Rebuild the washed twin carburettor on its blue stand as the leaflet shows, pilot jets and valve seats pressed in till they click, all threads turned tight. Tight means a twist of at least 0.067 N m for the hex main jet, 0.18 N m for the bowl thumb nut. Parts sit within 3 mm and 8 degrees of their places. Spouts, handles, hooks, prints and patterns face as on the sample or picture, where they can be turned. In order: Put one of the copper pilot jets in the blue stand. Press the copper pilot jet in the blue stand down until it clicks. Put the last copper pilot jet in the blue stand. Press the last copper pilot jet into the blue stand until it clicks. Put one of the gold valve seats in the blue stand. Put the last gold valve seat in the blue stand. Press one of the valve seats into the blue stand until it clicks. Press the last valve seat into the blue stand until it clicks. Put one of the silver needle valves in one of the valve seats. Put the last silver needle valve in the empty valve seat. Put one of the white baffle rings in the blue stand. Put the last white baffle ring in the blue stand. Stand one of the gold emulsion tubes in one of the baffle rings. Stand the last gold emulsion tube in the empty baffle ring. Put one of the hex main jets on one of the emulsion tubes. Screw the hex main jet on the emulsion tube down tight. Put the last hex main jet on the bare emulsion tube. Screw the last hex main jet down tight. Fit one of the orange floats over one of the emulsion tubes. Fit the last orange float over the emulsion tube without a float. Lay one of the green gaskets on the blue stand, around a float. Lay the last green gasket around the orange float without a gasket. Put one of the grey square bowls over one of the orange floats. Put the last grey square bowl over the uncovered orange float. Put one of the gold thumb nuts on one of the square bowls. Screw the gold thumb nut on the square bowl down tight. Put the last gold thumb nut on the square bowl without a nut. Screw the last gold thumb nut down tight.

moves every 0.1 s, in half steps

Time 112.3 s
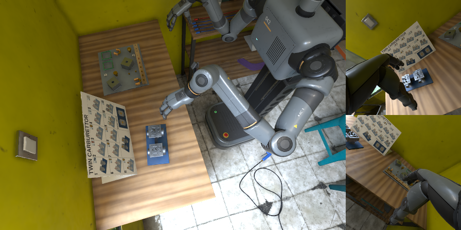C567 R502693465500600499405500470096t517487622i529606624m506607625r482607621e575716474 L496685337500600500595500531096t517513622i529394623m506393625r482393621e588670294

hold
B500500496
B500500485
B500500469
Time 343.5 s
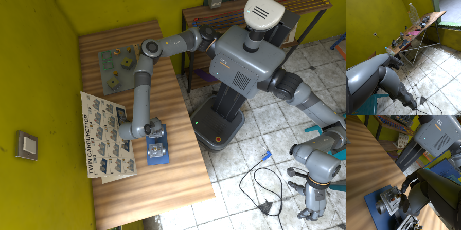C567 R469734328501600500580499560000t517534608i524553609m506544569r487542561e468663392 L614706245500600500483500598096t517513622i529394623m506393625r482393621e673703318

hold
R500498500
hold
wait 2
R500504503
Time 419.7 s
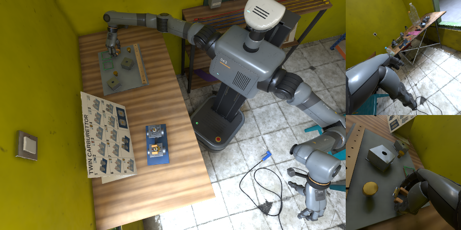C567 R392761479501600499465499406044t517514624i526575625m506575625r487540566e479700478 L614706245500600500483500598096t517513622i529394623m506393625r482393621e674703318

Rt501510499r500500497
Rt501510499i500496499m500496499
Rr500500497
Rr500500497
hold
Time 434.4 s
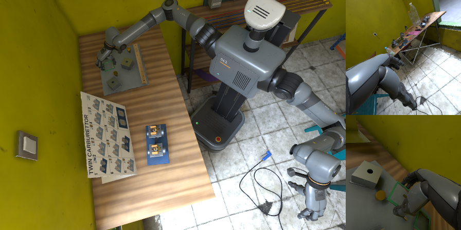C567 R387748440499600499412499453065t517506624i527588625m506587625r487541561e488688490 L614706245500600500483500598096t517513622i529394623m506393625r482393621e673704318

R555478407500452500500
R561478399499448499500
R564480396500448497500
R564482393500448500500e479488484
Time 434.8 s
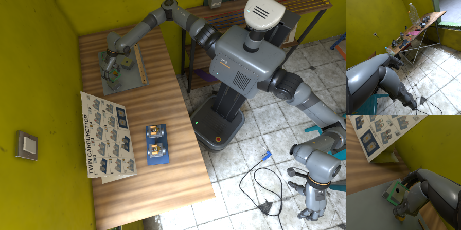C567 R401743417500600499437499423065t517506624i527588625m506587625r487541561e488688489 L614706245500600500483500598096t517513622i529394623m506393625r482393621e673704317

R564482393500446500500
R564482396499448499500
R564480396499450499500
R564480396499452499500
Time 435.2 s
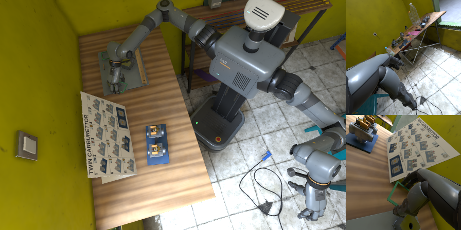C567 R415739394500600499472499404065t517506624i527588625m506587625r487541561e482684483 L614706245500600500483500598096t517513622i529394623m506393625r482393621e673704317

R561480396499458499500
R561480396499464499500
R561480396500470500500
R561480399500478500500
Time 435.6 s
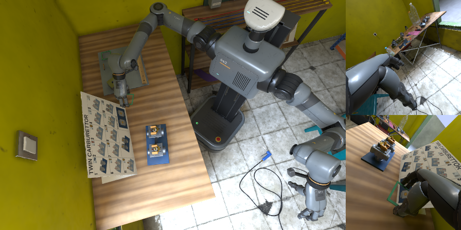C567 R429735371500600499498499400065t517506624i527588625m506587625r487541561e473681473 L614706245500600500483500598096t517513622i529394623m506393625r482393621e673704317

R561482399497482500500
R564482396497488500500
R564482393499492499500
R564482393
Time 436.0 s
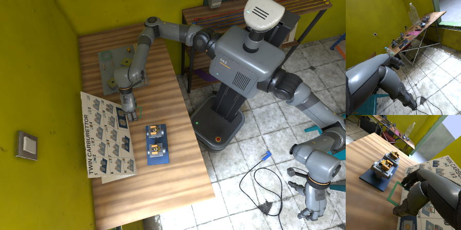C567 R443731348501600499507499400065t517506624i527588625m506587625r487541561e465691460 L614706245500600500483500598096t517513622i529394623m506393625r482393621e673704317

R564482393499496501500
R564480396499496501500
R563480397499496499500e485520405
R561484399e490514405
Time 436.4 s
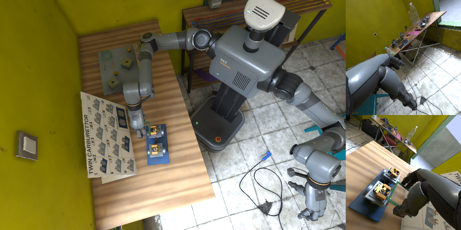C567 R457727324501600499510499400065t517506624i527588625m506587625r487541561e460698439 L614706245500600500483500598096t517513622i529394623m506393625r482393621e673704317

R560488403499496501500
R555496410499496501500
R551502419
R537520440497498500500
